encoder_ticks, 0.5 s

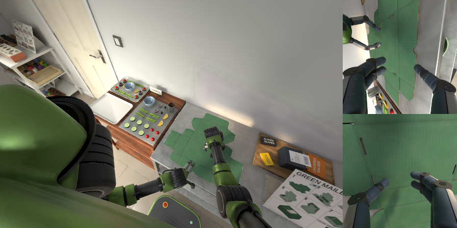R joints -28 24 55 -30 -93 -59, 548 -19 897, 5 13 -99, -2 99 13, 45, tips 0 -31 146, 12 31 146, -12 31 147. L joints -42 -25 108 -6 -74 33, 363 62 922, 76 -13 -64, -63 11 -77, 60, tips 0 39 146, 12 -38 146, -12 -38 146. Torso joints 816. Base. Head 29 53. Camera 98 37 1813, 52 29 -80, 49 -87 0
1728,2318,2677,1707,995,1372,45,0,-31,146,12,31,146,-12,31,147,1575,1762,3272,1983,1208,2423,60,0,39,146,12,-38,146,-12,-38,146,816,0,0,2048,2382,2653

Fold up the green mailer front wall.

1745,2290,2727,1755,1037,1359,28,0,-27,145,12,26,146,-12,26,146,1584,1779,3247,1985,1216,2414,60,0,39,145,12,-37,146,-12,-37,146,816,0,0,2048,2382,2653
